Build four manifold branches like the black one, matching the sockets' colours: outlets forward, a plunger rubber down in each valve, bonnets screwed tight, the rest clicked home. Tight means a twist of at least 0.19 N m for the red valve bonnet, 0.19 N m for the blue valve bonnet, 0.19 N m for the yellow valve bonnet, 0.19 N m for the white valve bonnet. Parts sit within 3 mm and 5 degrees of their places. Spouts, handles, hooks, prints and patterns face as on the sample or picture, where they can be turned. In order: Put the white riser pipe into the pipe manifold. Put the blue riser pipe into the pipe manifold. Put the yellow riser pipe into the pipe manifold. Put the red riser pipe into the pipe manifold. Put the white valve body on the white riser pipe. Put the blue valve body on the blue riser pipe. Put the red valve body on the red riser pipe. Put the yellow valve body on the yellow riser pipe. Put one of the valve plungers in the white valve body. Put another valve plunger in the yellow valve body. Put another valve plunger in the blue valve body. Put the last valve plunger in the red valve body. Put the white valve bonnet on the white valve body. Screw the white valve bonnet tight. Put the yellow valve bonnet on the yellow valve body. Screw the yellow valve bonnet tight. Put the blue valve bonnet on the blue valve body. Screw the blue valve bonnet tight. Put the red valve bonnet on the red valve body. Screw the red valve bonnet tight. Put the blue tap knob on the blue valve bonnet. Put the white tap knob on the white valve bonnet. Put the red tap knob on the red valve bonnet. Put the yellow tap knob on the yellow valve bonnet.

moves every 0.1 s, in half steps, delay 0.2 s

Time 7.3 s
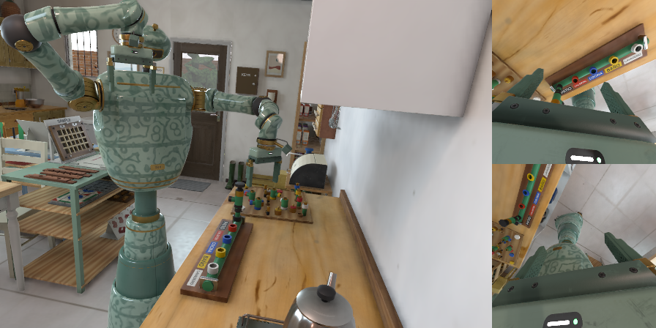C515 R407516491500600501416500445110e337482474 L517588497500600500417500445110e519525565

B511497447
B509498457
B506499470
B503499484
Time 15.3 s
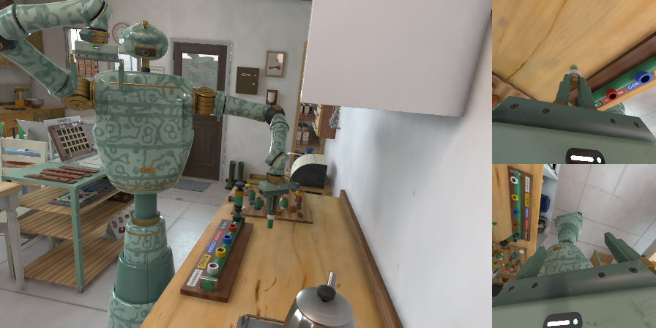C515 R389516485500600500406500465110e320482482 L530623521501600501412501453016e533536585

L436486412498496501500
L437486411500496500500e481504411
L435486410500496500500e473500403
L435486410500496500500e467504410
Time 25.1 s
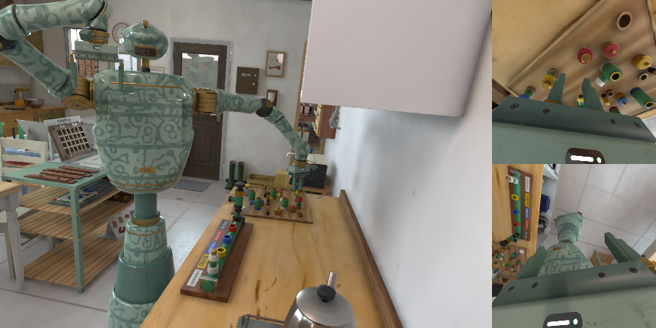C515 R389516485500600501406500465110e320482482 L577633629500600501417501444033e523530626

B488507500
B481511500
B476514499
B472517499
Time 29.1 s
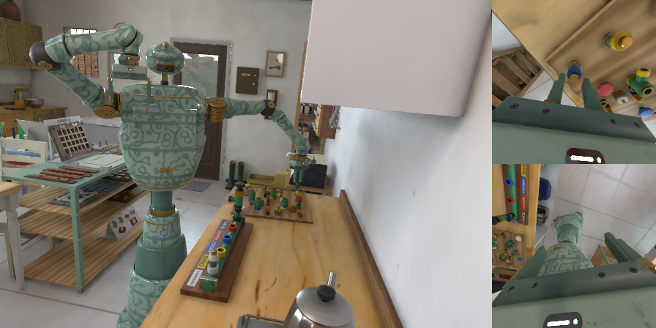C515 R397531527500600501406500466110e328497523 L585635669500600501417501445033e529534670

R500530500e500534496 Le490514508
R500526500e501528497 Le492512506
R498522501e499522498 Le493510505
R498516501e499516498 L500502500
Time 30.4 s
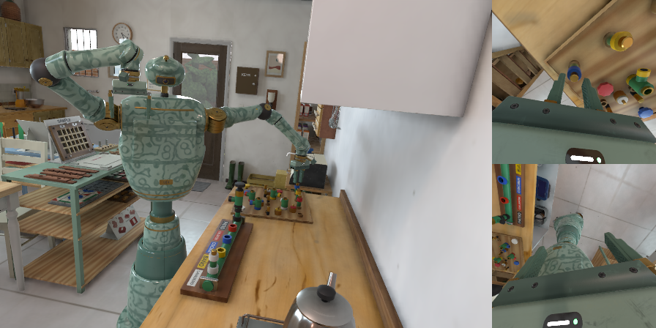C515 R397541527500600501406500465110e328507522 L585635669500600501417501445033e526538672

L499498503e479530528
Le482534525
Le483538522
Le484542519
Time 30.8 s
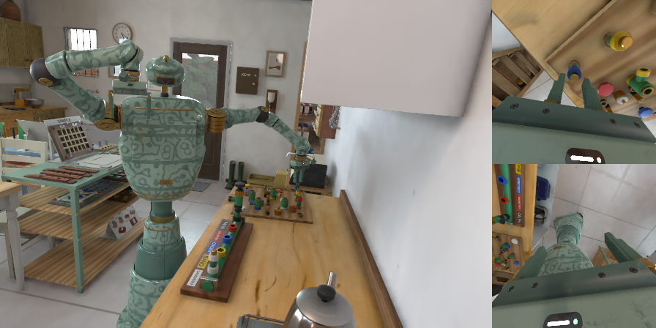C515 R397541527500600501406500466110e328507522 L585635669500600501417501445033e522545678

Le482544518
Le483546516
Re502500499 Le483548511
Le485552506
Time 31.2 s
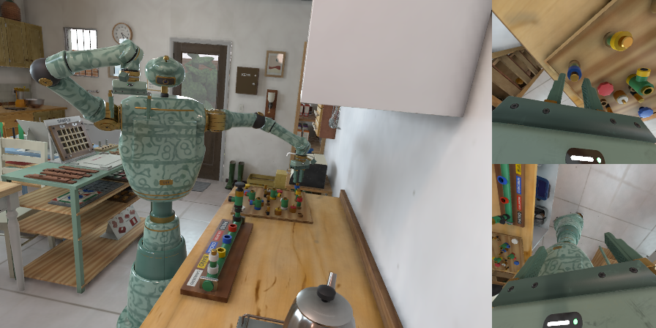C515 R397541527500600501406500465110e328507522 L585635669500600501417501445033e518555682

Le488550503
Le487552499
Le487556495
Le491542493
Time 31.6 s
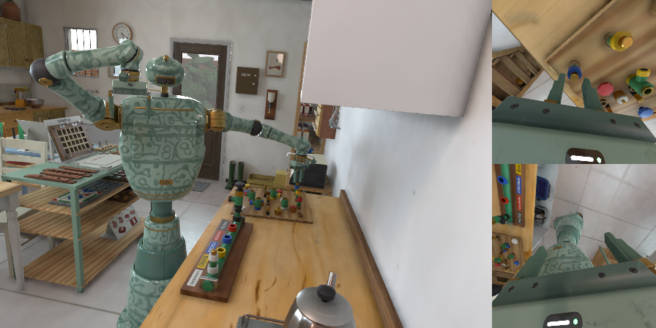C515 R397541527500600501406500466110e328507522 L585635669500600501417501445033e515566682

hold
hold
hold
L501506497
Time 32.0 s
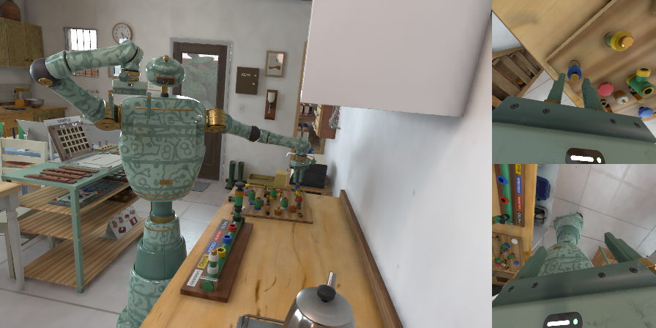C515 R397541527500600501406500466110e328507522 L585635669500600501417501445033e514571682

L503514497
L501518497
L499516498
L500510500
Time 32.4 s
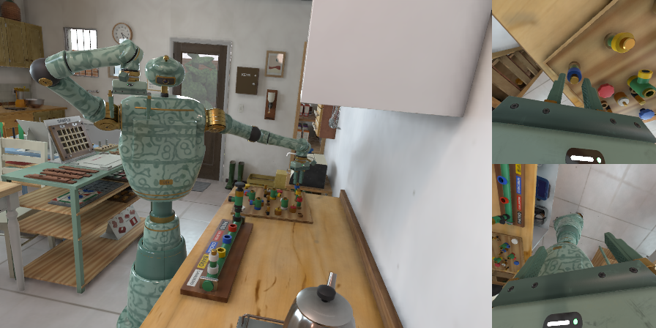C515 R397541527500600501406500466110e328507522 L585638669500600501417500445033e515572681

hold
hold
L498500501500502500468
hold
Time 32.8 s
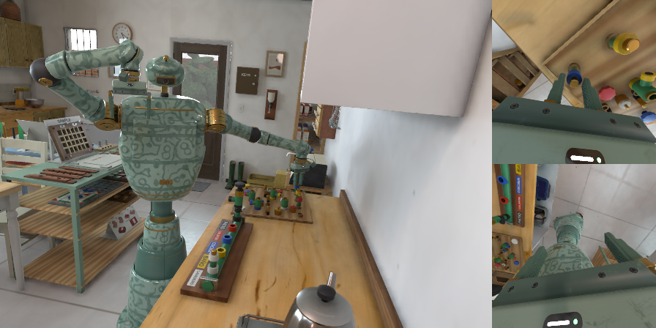C515 R397541527500600501406500466110e328507522 L585639669500600501417501445033e515573680

hold
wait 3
L500476500
L499450498
L494432492e495474513
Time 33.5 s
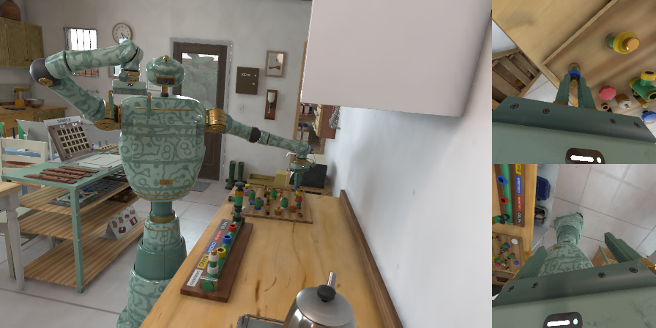C515 R397541527500600501406500466110e328507522 L585639669500600501416501445016e515572681

L487426479e493476514
L473436455e490470517
L460452430500498500500e489474515
L452470416
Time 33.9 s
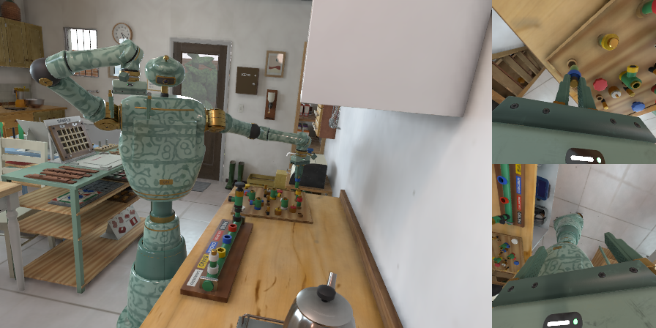C515 R397541527500600501406500466110e328507522 L583624665501600501416501445016e513566684

L450488410
L449498407e507490497
L449498407e510494494
L447498407
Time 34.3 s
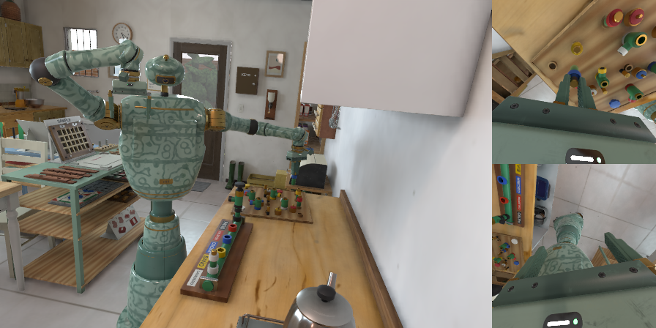C515 R397541527500600501406500466110e328507522 L573619647501600502417502444016e513562686

L446498405
L446498405e531488474
L447498407498498501500e535488468
L449498407e540490460
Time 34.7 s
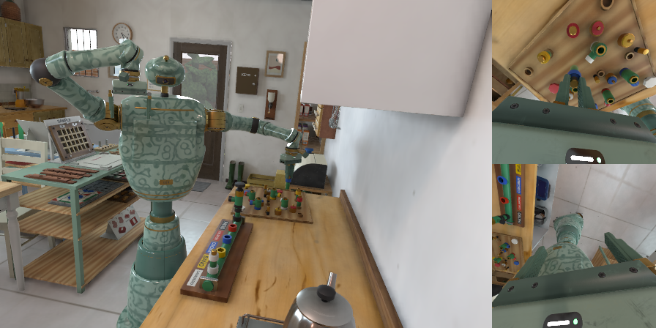C515 R397541527500600500406500466110e328507522 L562619626501600502417502445016e518559682

L449498407
L449498407
L447498407
L447498407
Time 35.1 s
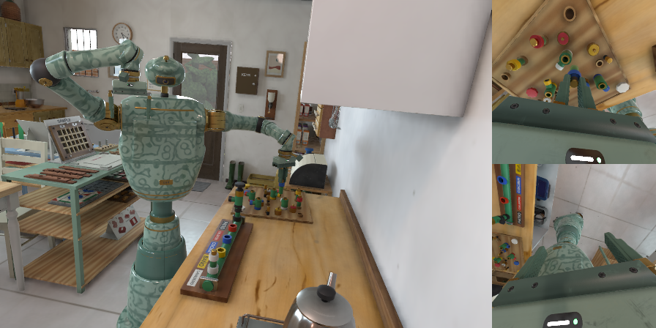C515 R397541527500600500406500466110e328507522 L551618606501600501417502444016e527555671

L447498409
L449496408
L449496408
L447496409500498500500
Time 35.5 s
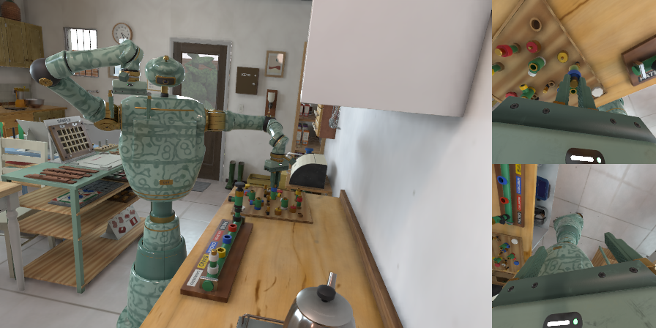C515 R397541527500600500406500465110e328507522 L539618585501600501417502444016e537552654

L448498411
L449498408e516484398
L449496408498500501500e507480396
L449496408e499484397
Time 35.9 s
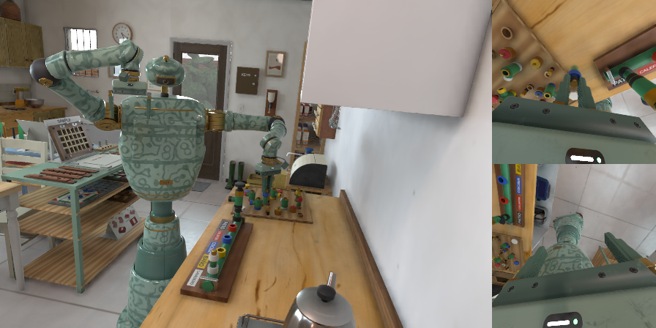C515 R397541527500600500406500466110e328507522 L528618565501600502418502443016e543550631

L448496411e490488398
L448496411
L449496408498498501500
L449498408
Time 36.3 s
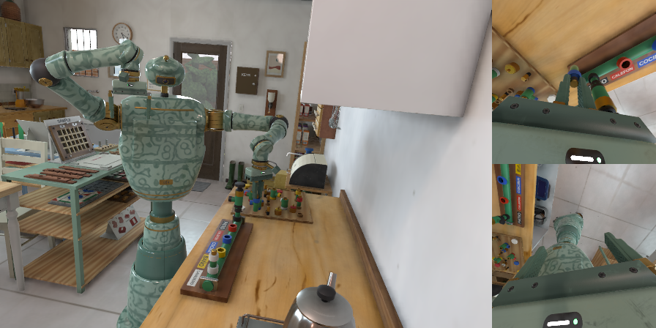C515 R397541527500600500406500466110e328507522 L517618545501600501418502443016e541547607

L449498408
L449496408
L450496410
L450498410
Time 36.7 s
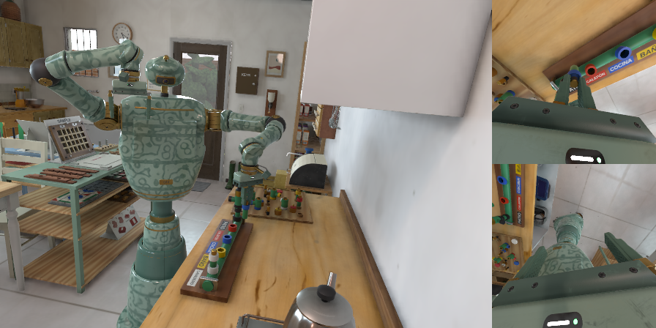C515 R397541527500600500406500466110e328507522 L505618524501600502419501442016e532546585

L453500413
L463510431
L477520455
L492514480
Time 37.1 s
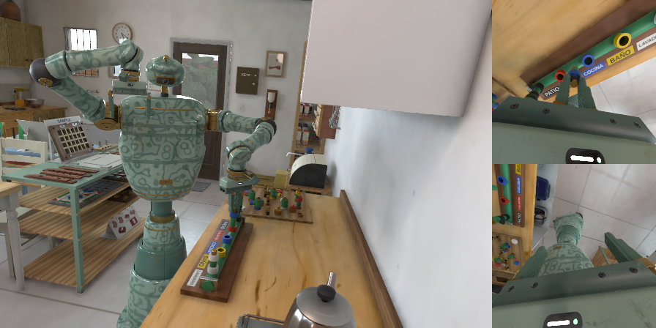C515 R397541527500600500406500466110e328507522 L494618505501600502418501442016e519548569

hold
L503498501
hold
L500502500
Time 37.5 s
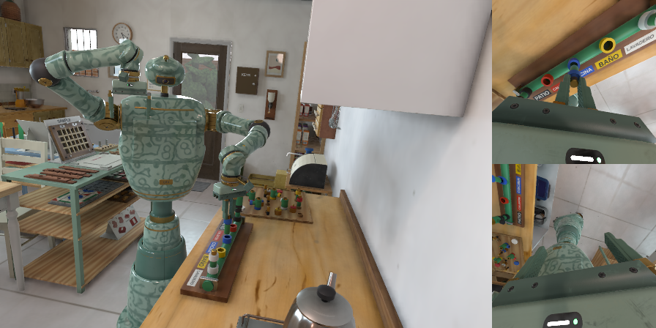C515 R397541527500600501406500465110e328507522 L492620501501600501418501442016e517550567

L502510499
L504518500500498500500
L503518501
L500514500
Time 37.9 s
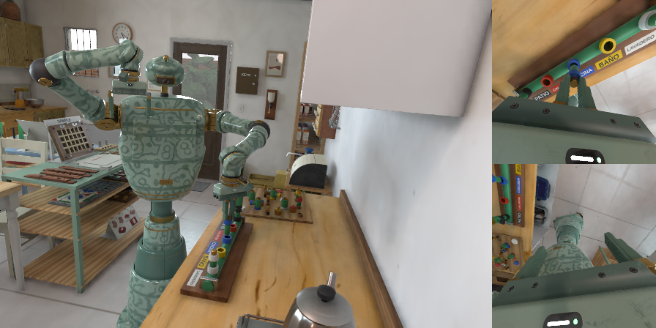C515 R397541527500600501406500466110e328507522 L493622500501600501419501442016e516551566

L500508500
hold
hold
hold
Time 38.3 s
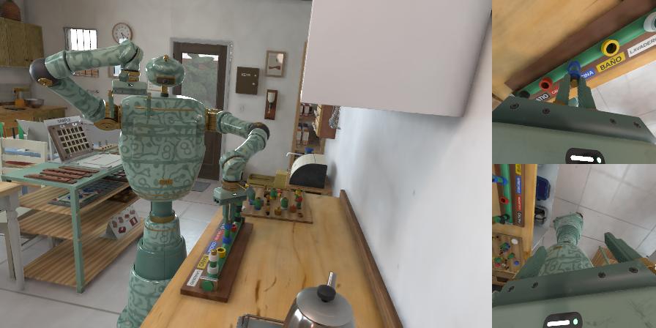C515 R397541527500600501406500466110e328507522 L493625500501600501419501441016e516552566

hold
hold
L501498502
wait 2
L501510502
L499520503
L501524502
L500524500
